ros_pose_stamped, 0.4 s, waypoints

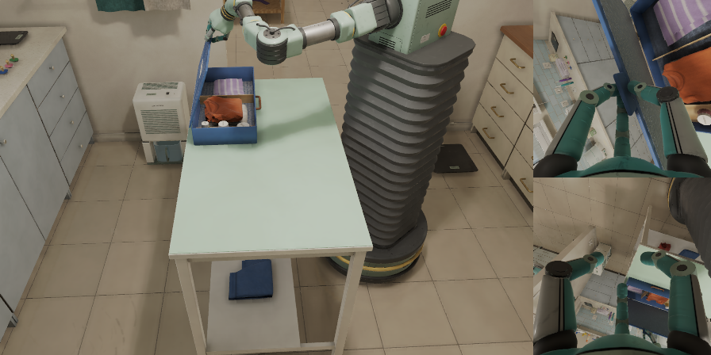R 380 -224 1204, 34 13 -93, -56 82 -9, 60, tips 0 -38 147, 33 19 147, -33 19 147. L 555 528 1174, 65 15 -74, -43 -73 -53, 5, tips 0 18 147, 6 -3 147, -7 -3 146. Base. Camera -805 1390 1855, 57 -48 -66, -65 -76 -1
right_pose: {position: {x: 0.3796, y: -0.2237, z: 1.2039}, orientation: {x: -0.297, y: 0.937, z: 0.010, w: 0.184}}
right_gripper: {position: 0.0597}
right_thumb: {thumb_x: 0.0000, thumb_y: -0.0378, thumb_z: 0.1468}
right_index: {index_x: 0.0328, index_y: 0.0190, index_z: 0.1465}
right_middle: {middle_x: -0.0328, middle_y: 0.0190, middle_z: 0.1466}
left_pose: {position: {x: 0.5552, y: 0.5278, z: 1.1736}, orientation: {x: -0.879, y: 0.313, z: -0.303, w: 0.194}}
left_gripper: {position: 0.0053}
left_thumb: {thumb_x: 0.0000, thumb_y: 0.0180, thumb_z: 0.1468}
left_index: {index_x: 0.0059, index_y: -0.0028, index_z: 0.1465}
left_middle: {middle_x: -0.0068, middle_y: -0.0030, middle_z: 0.1465}
base: {forward: 0.0000, left: 0.0000, turn_left: 0.000}

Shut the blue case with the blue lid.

right_pose: {position: {x: 0.3794, y: -0.2237, z: 1.2040}, orientation: {x: -0.297, y: 0.937, z: 0.010, w: 0.184}}
right_gripper: {position: 0.0598}
right_thumb: {thumb_x: 0.0000, thumb_y: -0.0379, thumb_z: 0.1468}
right_index: {index_x: 0.0329, index_y: 0.0190, index_z: 0.1465}
right_middle: {middle_x: -0.0329, middle_y: 0.0190, middle_z: 0.1465}
left_pose: {position: {x: 0.5449, y: 0.5148, z: 1.1677}, orientation: {x: -0.871, y: 0.319, z: -0.308, w: 0.210}}
left_gripper: {position: 0.0000}
left_thumb: {thumb_x: 0.0000, thumb_y: 0.0148, thumb_z: 0.1447}
left_index: {index_x: 0.0013, index_y: -0.0009, index_z: 0.1439}
left_middle: {middle_x: -0.0019, middle_y: -0.0006, middle_z: 0.1438}
